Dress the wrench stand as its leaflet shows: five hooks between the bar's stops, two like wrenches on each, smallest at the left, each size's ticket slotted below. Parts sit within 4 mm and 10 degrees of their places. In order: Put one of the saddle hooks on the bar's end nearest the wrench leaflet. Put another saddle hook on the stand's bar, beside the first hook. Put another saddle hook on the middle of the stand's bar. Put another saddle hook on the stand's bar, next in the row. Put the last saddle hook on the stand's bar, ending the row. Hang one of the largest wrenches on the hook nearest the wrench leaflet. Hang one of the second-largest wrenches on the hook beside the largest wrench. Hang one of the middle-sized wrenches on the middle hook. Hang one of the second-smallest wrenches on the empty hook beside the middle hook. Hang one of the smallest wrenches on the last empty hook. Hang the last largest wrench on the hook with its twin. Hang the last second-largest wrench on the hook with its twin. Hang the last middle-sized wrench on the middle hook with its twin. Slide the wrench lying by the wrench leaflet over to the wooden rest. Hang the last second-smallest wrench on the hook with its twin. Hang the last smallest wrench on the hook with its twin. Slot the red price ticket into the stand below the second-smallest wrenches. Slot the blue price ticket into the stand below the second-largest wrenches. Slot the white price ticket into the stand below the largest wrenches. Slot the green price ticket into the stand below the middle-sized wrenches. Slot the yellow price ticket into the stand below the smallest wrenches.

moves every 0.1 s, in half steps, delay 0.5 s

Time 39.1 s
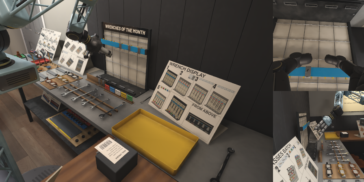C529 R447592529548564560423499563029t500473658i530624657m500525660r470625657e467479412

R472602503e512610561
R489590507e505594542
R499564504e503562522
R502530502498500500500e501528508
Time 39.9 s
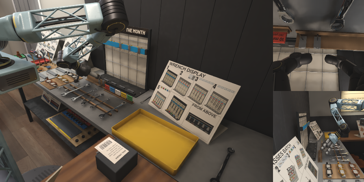C529 R430631530550564559424500565029t500473658i530624657m500525660r470625657e477521439

R509512507e489480524
R509516509e469442560
R511516507500500500500e443404596
R511512511e434398601
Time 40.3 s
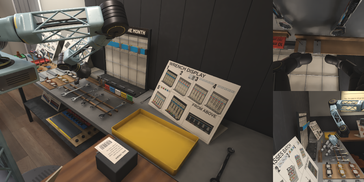C529 R430632530550564558424500565029t500473658i530624657m500525660r470625657e477522439

R512510513e438422584
Re458454552
hold
R502500502
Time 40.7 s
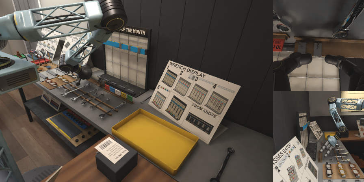C529 R432635531550564559424500565029t500473658i530624657m500525660r470625657e471511451

hold
hold
Rt500503501m500496501
Rt500507501m500493501
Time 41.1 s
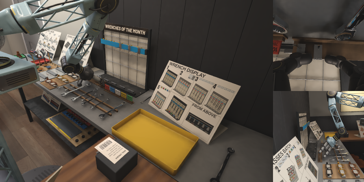C529 R434636533550564559424500565028t500473658i530624657m500525660r470625657e463500463

Rt500509500m500496500
Rt500503500m500495500
Rt500497500m500499500
Rt500498499i500498502m500496499r500498501
Rt500502498i500493506m500493497r500495505
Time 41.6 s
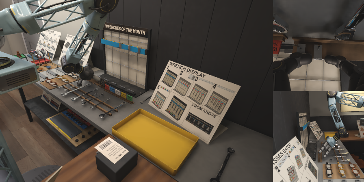C529 R433636533550564559424500565025t500474658i530624657m500523660r470625657e463500463

Rt500504498i500493506m500491496r500493506
Ri500492506m500494498r500492506
Rt500503499i500492506r500492506
Ri500492506m500495498r500492506
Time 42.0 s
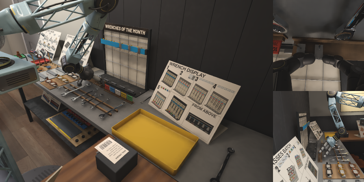C529 R433636533550564559424500565017t500479657i530624657m500519660r470625657e463500463

Ri500492505r500492505
R502482500t500504499i500492505m500494498r500492505
R500458498i500492505m500493497r500492505
R500436498t500504498i500492505m500492497r500492505
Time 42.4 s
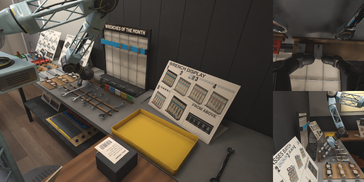C529 R434636533550564559424500565015t500479657i530616664m500517659r470616664e463500463

R500424500t500503498i500492504m500495497r500492504
R507414505i500495502m500496498r500496502
R509402511t500502499i500498500m500498499
R516396514i500502499m500497499r500501499
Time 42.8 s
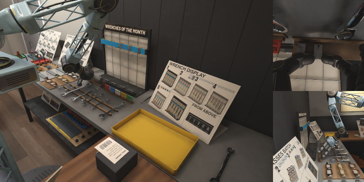C529 R434634533550564559424500565014t500479657i530606670m500517659r470606670e462496461

R518394514i500504498r500503498
R518394514t500503499i500505498m500496499r500504498
R518394516i500504498r500504498
R516396516i500503498r500503498
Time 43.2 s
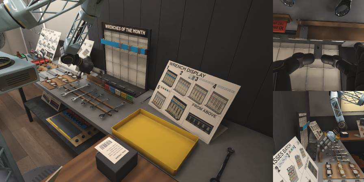C529 R435617533550564559424500565014t500479658i530597675m500516659r470598675e455476454

R516398516e435420433
R520398518e443434430
R527400523m500495498e432434442
R539422541
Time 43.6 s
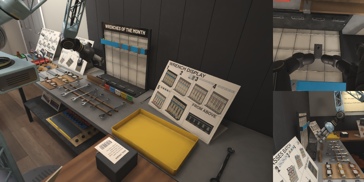C529 R438595536550564559424500565014t500479658i530602673m500516660r470602673e441453443

R553458566
R559490573i500501500r500501500
R556506564m500495497
R533504538t500504498i500498501r500498501
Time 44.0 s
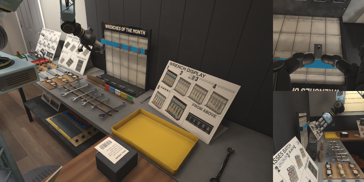C529 R442574540550564558424500565014t500479658i530604671m500517660r470604671e426437430

R512502517i500494503m500493496r500495503
Rt500505498i500494503r500494503
Rt500503498i500495502m500495497r500495502
Rt500503499i500501500m500496498r500499500
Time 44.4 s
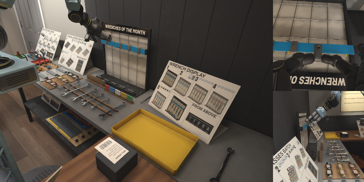C529 R453566553549564558424500565014t500479658i530605671m500516660r470605671e427438434

Ri500504498r500504498
R500502500i500505498r500505498
R505506505500498500500i500503498r500504498
R509508511
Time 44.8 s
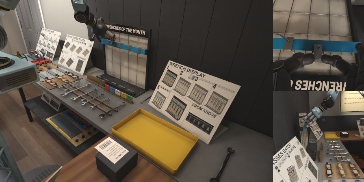C529 R456567556550564558424500565014t500479658i530600674m500516660r470600674e428439435

R507510509
R503510506
R500510500
R500510498
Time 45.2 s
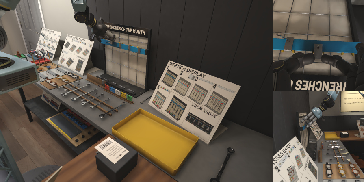C529 R456567556549564559423500564014t500479658i530603672m500516660r470603672e429440435

R498514498t500503498i500501500m500495497r500501500
R498516498i500499501m500494497r500499501
Rt500504498i500495503m500493496r500495502
Ri500494503m500492496
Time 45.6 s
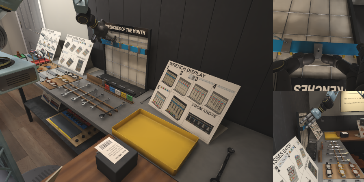C529 R457569558549564559423500564014t500479658i530604672m500516660r470604672e431442437

R500500500i500494503r500495503
Rt500503499i500496502m500493497r500496502
Rt500502499i500499500m500496498r500499501
Rt500501500i500501499m500499500r500501499
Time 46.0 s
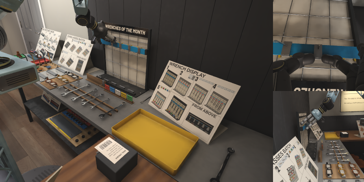C529 R457572557549564559423500564014t500479657i530603672m500517660r470602673e433444437

Rt500499500i500503499m500501500
Ri500502499
Rt500498500m500502500
Rt500498500
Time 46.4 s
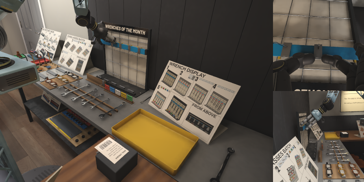C529 R457572557549564559423500564014t500479657i530597675m500517660r470598675e433444437

Rt500495500m500504500
Rt500492501i500510495m500507500r500510495
Rt500492502i500515491m500508500r500518490
Rt500493501i500516490m500504500r500519488
Ri500515489r500513490
Rt500499500i500511492
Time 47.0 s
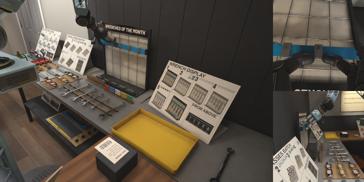C529 R457572557549564559423500564018t500477657i530599674m500519660r470599674e433444437

Rt500503500i500507494r500505496
hold
R495500495i500502498
R481494476i500504496r500505496
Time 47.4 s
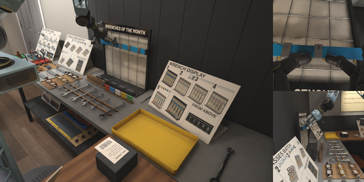C529 R457572557549564559423500564032t500470658i530617663m500525660r470618663e433444437

R464492456
R452496439
R451512433i500503497
R462546436498500498500
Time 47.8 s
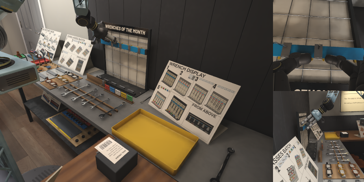C529 R456572557549564559423500564030t500472658i530621660m500525660r470621660e433443437

R471578443i500503497
R480598450498500496500
R482602452498502496500
R480600452498502496500i500503497
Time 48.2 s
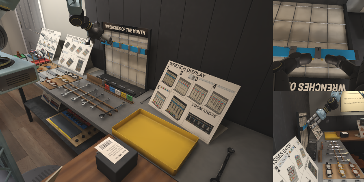C529 R447571546549564559423500564030t500472658i530622660m500525660r470624657e429439432

R480600454496500497500
R482600454496500497500
R482602456i500503497
R488606467498502498500
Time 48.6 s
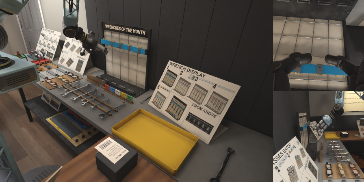C529 R443590534551564558423503564030t500472658i530621660m500525660r470625657e443452436

R495606478i500503497
R501592492i500503497e540608531
R504572501500500498500i500506494e538596511
R502540504e526562499
